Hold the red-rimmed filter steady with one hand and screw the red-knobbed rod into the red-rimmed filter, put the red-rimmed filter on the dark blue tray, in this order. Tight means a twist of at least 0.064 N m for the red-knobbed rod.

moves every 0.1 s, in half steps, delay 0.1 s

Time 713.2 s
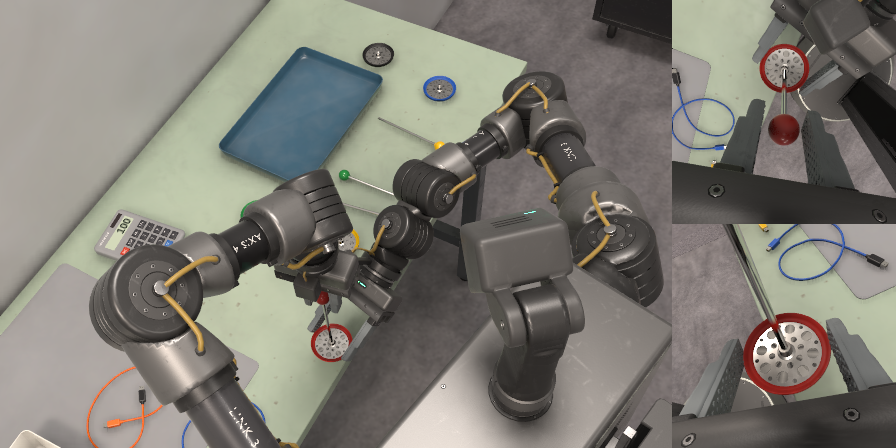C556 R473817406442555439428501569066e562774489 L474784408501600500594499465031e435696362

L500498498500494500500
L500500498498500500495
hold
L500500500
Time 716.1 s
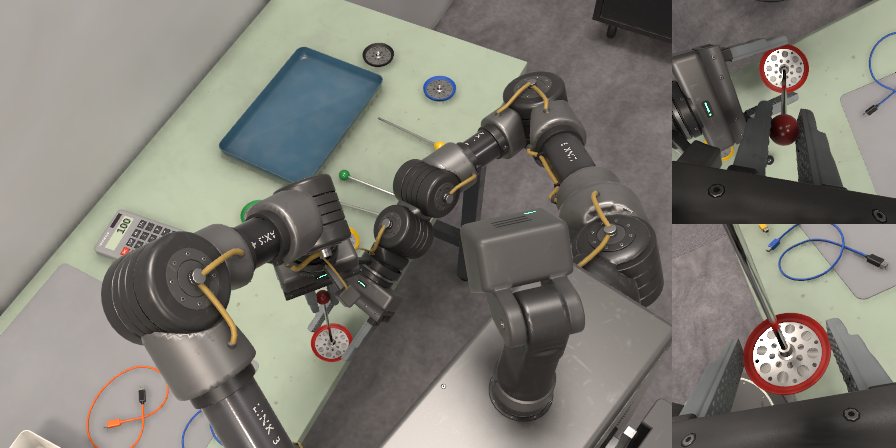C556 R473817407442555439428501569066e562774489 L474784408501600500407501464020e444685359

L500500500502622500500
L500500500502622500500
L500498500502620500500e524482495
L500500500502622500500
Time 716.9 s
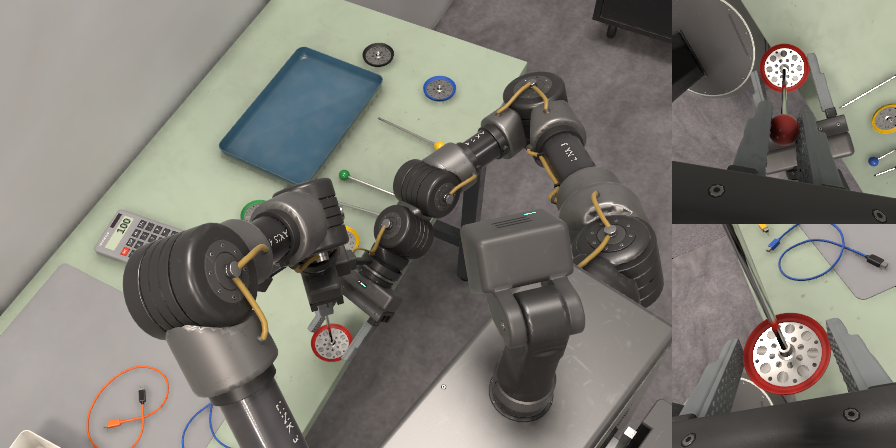C556 R473817406442555439428500569066e562774489 L474785408501600500484500599020e451679357

L500498500502584500500
L500500498502562500500
L500500500502544500500
L500500500500524500500
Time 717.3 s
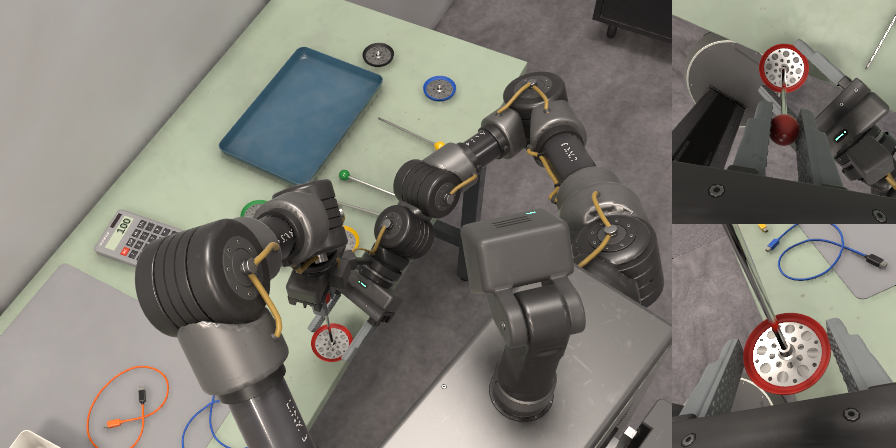C556 R473817407442555440428500570066e562774489 L474785408501600501536499593020e455677357

hold
hold
hold
L498500498500502500522
hold
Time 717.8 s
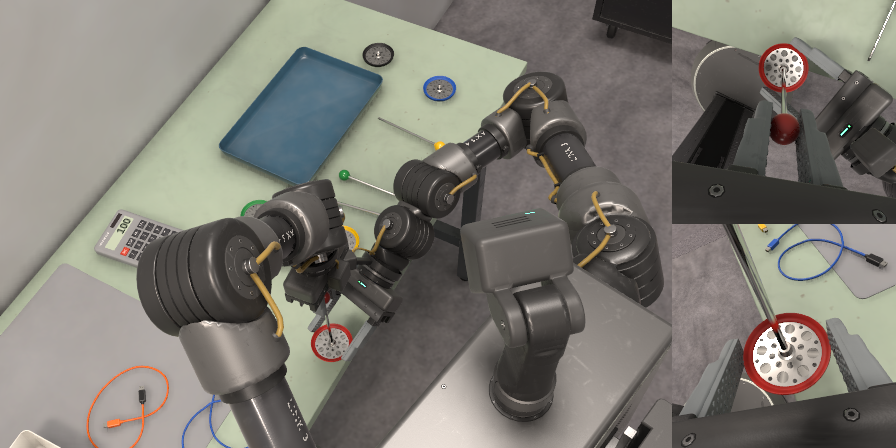C556 R473817406442555440428501570066e562774489 L474785408501600500542499591020e455677357

hold
hold
hold
hold
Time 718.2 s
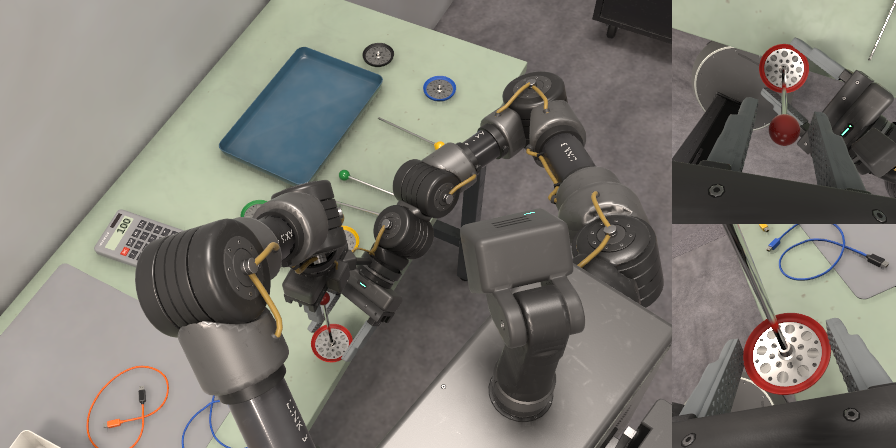C556 R473817406442555439428501569066e561774489 L474785408501600500543499590042e455677357

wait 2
L500488500
L500476500
R503498505 L502456500
R507498514 L502444498
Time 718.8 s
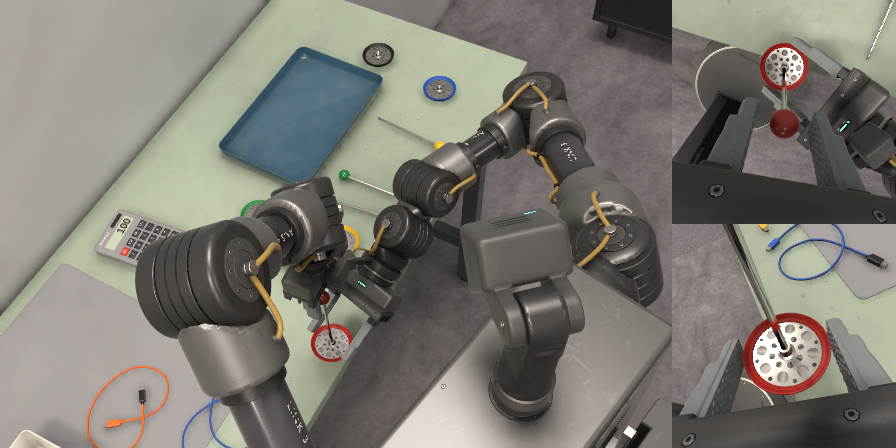C556 R473817406442555439428501569066e561774489 L474783408501600500543499590042e456676355

R513500534500502502500 L502442498
R516500557500504502500 L500452498
R512502585500512500500 L500472500
R505502608500520500500
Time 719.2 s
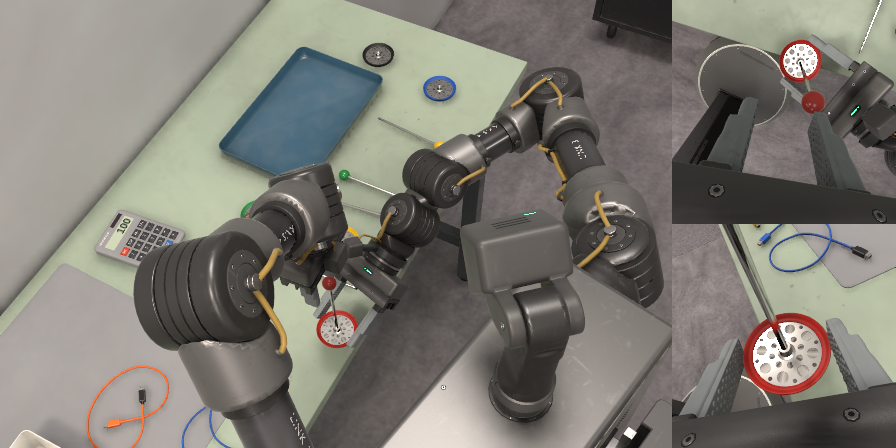C556 R476817415441554440429500571066e568772489 L474771408501600501543499590042e457671350

R492504627500528500500
R482506637500534500500
R476506644500540500500e543484499 L500500500
R476506644502542500500e535486500
